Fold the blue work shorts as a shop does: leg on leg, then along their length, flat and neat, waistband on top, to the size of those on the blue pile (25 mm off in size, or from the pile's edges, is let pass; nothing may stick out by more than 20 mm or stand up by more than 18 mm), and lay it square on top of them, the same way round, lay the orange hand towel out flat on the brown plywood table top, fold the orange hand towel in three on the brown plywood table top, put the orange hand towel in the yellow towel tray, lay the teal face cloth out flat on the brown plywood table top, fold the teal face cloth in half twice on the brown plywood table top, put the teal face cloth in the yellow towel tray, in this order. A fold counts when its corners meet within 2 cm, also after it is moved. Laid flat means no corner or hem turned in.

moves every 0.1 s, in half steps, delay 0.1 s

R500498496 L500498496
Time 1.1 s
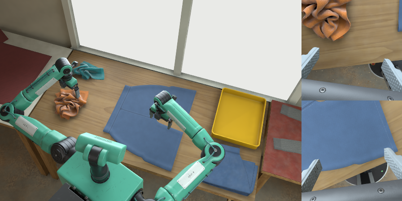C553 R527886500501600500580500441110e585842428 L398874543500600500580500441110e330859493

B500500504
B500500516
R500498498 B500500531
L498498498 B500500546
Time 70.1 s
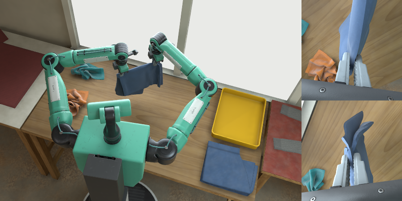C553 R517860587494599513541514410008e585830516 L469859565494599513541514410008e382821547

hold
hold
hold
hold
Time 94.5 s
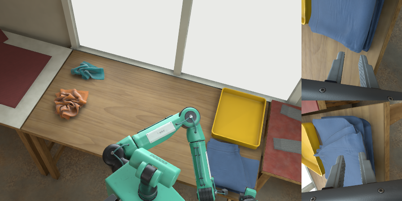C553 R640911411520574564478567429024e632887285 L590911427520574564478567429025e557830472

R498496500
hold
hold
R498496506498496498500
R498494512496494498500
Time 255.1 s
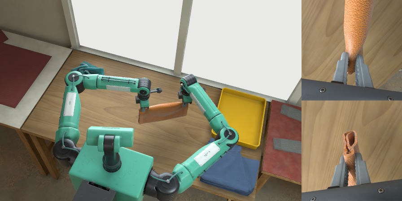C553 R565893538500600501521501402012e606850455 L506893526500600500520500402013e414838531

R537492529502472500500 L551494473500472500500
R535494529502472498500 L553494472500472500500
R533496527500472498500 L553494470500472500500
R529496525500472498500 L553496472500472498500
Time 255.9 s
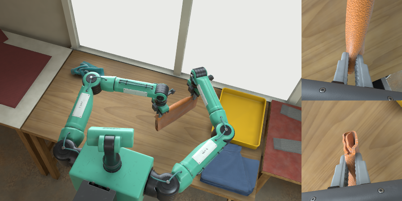C553 R579892551500600500558500418012e601848460 L529892515500600500557500418012e438836527

R515498520500472496500 L553498480500472498500
R515496520500472498500 L553498480498472496500
R515496518500472498500 L555498480498472496500
R515496518498472496500 L555498480500472496500
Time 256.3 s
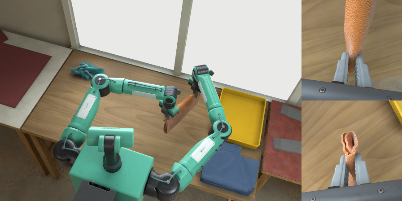C553 R583891555501600499573499432012e597847464 L541892511502600498573498431012e450837523

R512498516498472496500 L555498480500472498500e555500474
R510498516500472498500 L555498480500472498500e553498472
R510498514500472498500 L558496482498472496500e555500470
R508498514498472498500 L558498484498472496500
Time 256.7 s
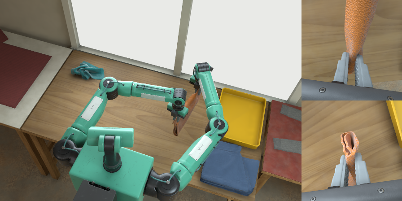C553 R586892559503600499585497448012e593846467 L554892508503600498585496447012e461836518

R506498514498472496500 L558498484500472496500
R506496512500472496500 L556498484500472496500
R504496508500476498500 L548498487500476498500
R502496504500480498500 L538498491500482498500
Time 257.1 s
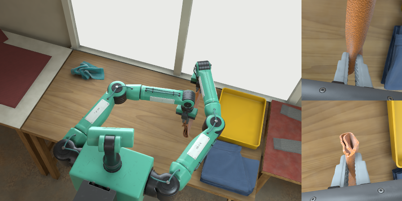C553 R588892562506600499594494466011e590845470 L567892505506600498594494466011e472837511

R500498502500486498500 L526498493500488498500
R496498502500492498500 L514498496500492498500
R496496500
R496496498500498500500 L498496498500498500500
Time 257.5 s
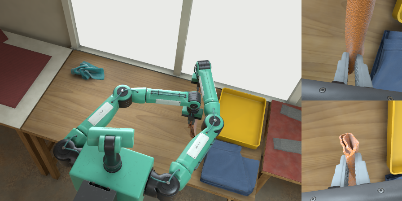C553 R588892563507600499596493474011e589845470 L572892504506600498596493473011e475838508

hold
hold
hold
hold
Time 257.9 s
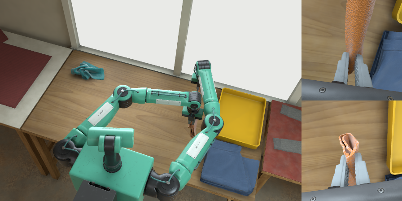C553 R589892563506600499596494474011e589845470 L572892504506600498596493473011e476838508

R496496498 L494498500
hold
hold
hold
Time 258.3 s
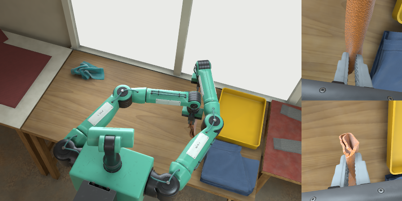C553 R588891563506600499596494474011e589845470 L572892504506600498596493473011e475838508

hold
hold
hold
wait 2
B503494499
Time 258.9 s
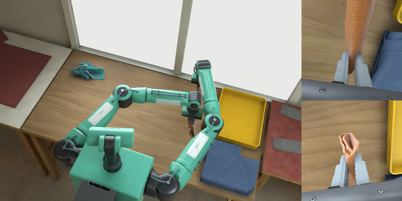C553 R588891563506600499596494474011e589845470 L572892504506600498596493473011e475838508

B509485497
R500500498 B515474496
L506502498 B520464494
R504502498 B525455492
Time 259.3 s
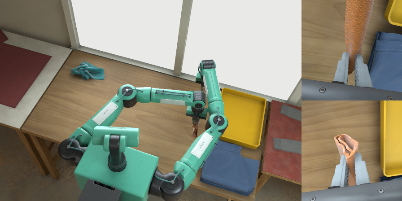C553 R601891564507600499596493473011e601845471 L584891505507600498596493472011e488838510

B528448491
B530445491
B532442490
B531444490
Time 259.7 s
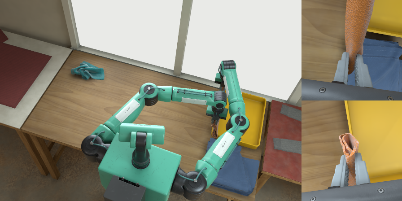C553 R632891564506600499595494470011e629845471 L614892505506600498595494469011e517838513

B530446491
B527450491
B524457492
B519466494
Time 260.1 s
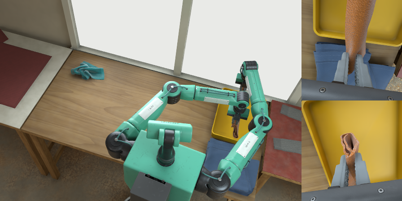C553 R661892563506600498594494468011e655845470 L641892505506600498594494467011e544838516

B513476496
B507488498
hold
hold
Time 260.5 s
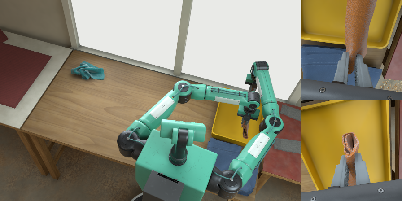C553 R669891563506600498594494467011e663845470 L649891505506600498594494466011e552837517

hold
hold
hold
hold
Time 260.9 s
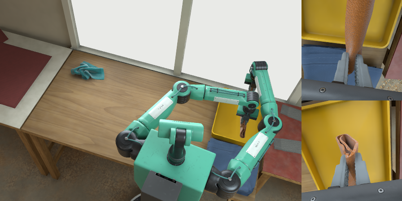C553 R669892563506600498594494467011e663845470 L649892505506600498594494466011e552838516

hold
hold
hold
L498498498
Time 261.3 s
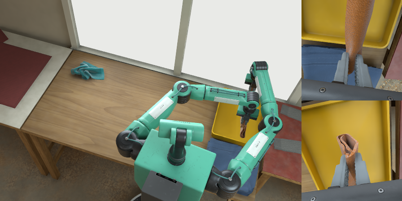C553 R669891563506600498594494467011e663845470 L648891505506600498594493466011e552838516

hold
hold
hold
hold
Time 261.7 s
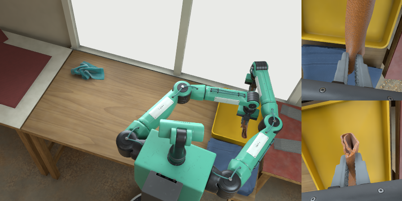C553 R669891563506600498594494467011e663845470 L649892505506600498594493466011e552838516

R498498498
hold
hold
hold
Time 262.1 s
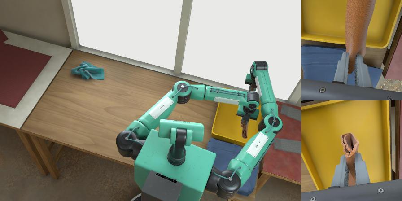C553 R669892563506600498594494467011e663845470 L649892505506600498594493466011e552838516

hold
hold
hold
hold
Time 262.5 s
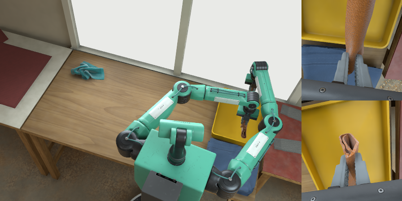C553 R669892563506600498594494467011e663845470 L649892505506600498594493466011e552838516

hold
hold
hold
hold
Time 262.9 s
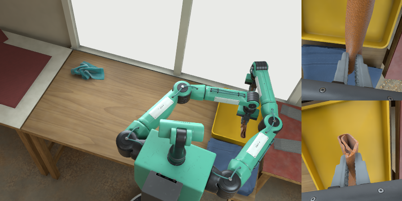C553 R669892563506600498594494467011e663845470 L649892505506600498594493466011e552838516

hold
hold
hold
hold
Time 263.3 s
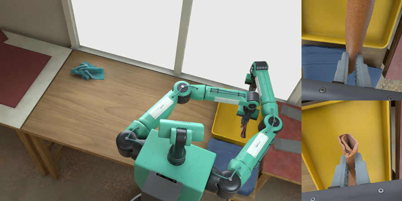C553 R669892563506600498594494467011e663845470 L649892505506600498594493466011e552838516

hold
hold
R502496498 L502498498500500498500
R508496498502502498500 L506498500498500496500
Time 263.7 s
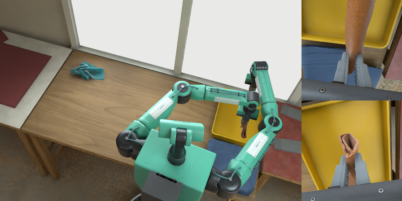C553 R669892563506600498594494467011e663845470 L649892505507600498594493466011e553838516

R520498497504504498500 L516500500496500490500
R530500497504506498500 L526502501496500486500
R542500497504508496500 L534506501493498482500
R548502495506510494500 L540512497491498478500
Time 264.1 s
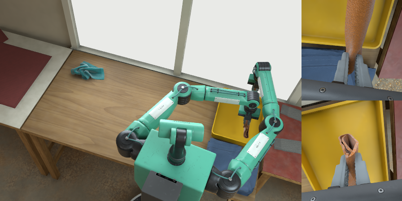C553 R676892563508600501593493463011e664845469 L655893506515599494593484467011e553841516

R548504491506510494500 L538516493491500476500
R546508487506508496500 L536520491493500476500
R542516483 L534528487493500480500
R541528481 L532538485496500484500
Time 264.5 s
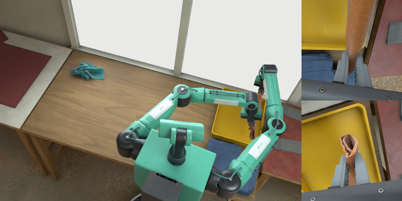C553 R687894561510599504591492458011e668846466 L663898505530595489589468469011e553848516

R536536483 L528546487496500486500e512538490
R526542487 L522550489496500488500e506538492
R512542494 L510550494496500490500e504538496
R502546496 L500552496e498536498
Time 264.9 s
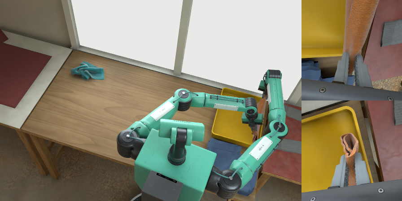C553 R693904559510599503591492458011e670851464 L668909502537592487587460470011e554855515

R496542500 L498548500
R492548498 L496548498
R486546500 L492542498502500502500
R480544503 L484536502502500504500
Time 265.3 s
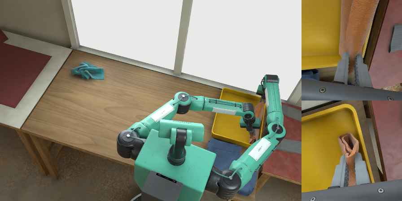C553 R692914559510599504591492458011e669856465 L668919503537592487587461470011e554861515

R470542507502500502500 L478530505502500506500
R464540511502500504500 L472530509502500506500
R458538511 L468528509502500506500
R458536513502502502500 L468524509502500506500
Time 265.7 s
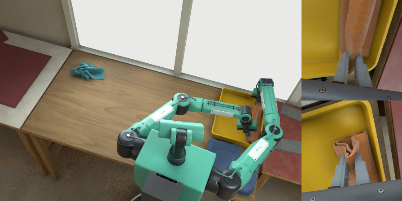C553 R685923562508600504591494459011e667861466 L663926504533594488588465469011e552864516

R458534513502502504500 L468524509504500510500
R458532511502500506500 L468524509504500514500
R456528513502500506500 L468522509506500516500
R454526513502500504500 L468520509506500516500e508496494
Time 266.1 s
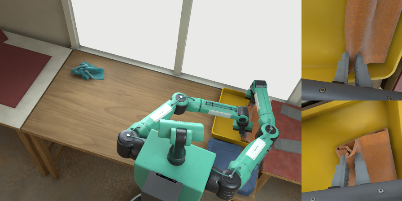C553 R677931565505600506591498458011e664865469 L657932507525596491591474468011e551865517

R460522511502500504500 L472516507504500514500
R466516509 L476510507504500512500
R478508505502500502500 L482506505502500508500
R484504502 L488502502502500506500
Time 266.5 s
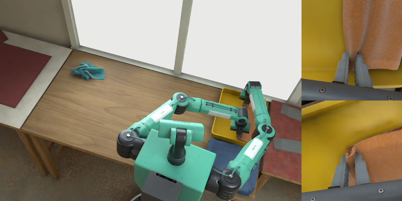C553 R670935567503600507591500459011e661867470 L652935508517598494593482467011e551864517

L492500500
hold
hold
L498498500
hold
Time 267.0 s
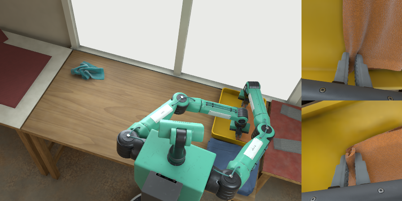C553 R669935567503600507591500459011e661867471 L652935508516599495593483467011e552864517

R494498498 L498500498500500502500
L496502498502500504500
R492498500 L494504500504500508500
R490498502 L494504502504500510500
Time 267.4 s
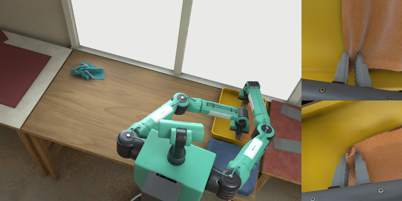C553 R669935567503600507591500459011e661867471 L652936508514599495593485467011e553864516

R488496502 L496502500502500508500
R490496500500500500510 L494502498502500506510
R492498500500500500504 L492502500502500504505
R494498500 L492500500500500502505
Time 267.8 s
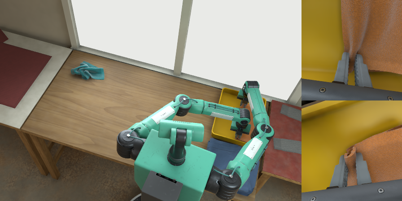C553 R667935568503600507591500459022e660867471 L651937509508600497594491467021e555864514

R492498500 L492498502500500502500
R490498500500500500513 L490498502502500502507
R490498500 L488500502502500502500
R490498500500500500517 L488498502500500504507
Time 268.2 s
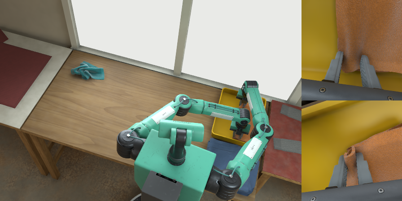C553 R666935569503600506591500459029e659867472 L650937509507600498594493467030e554863514

R490496502 L490498502500500504500
R490496502500500500507 L490498500502500502507
R490496502 L490498502502500502500
R490498500 L490498502
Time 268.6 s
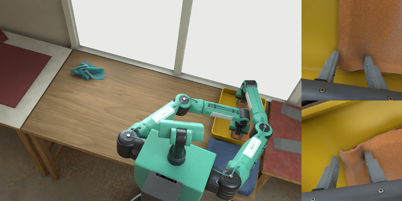C553 R665935569503600506591500459044e658867473 L648937510505600499594495467044e554863515

L494498500500500502500e508480494
R496498498 Le512464492
L498496498e514458490
R496498498500500500507 L496498498500500500507e512462490
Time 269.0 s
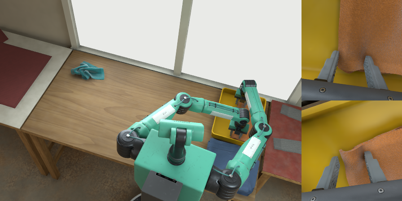C553 R664935570503600506591500459044e658867473 L647937510504600499594496467044e556856514

R494496500 L494496500e510472492
R492498500500500500507 L492498500500500502507
R490498500e488496508 L490498502
R490498500e488492510 L490498502502500502500
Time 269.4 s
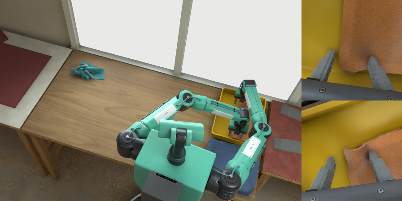C553 R663935570503600506591500459058e657867474 L647937510503600499594497467059e556852513

R492496500
R494496500 L494498498
hold
hold
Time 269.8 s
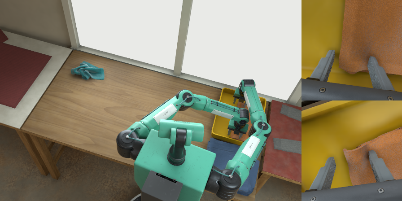C553 R662935570503600506591500459058e657865474 L646937510502600500594498467059e556852514

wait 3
R498498496
hold
hold
R498496498
hold
L496496500
R498490498 L496490500
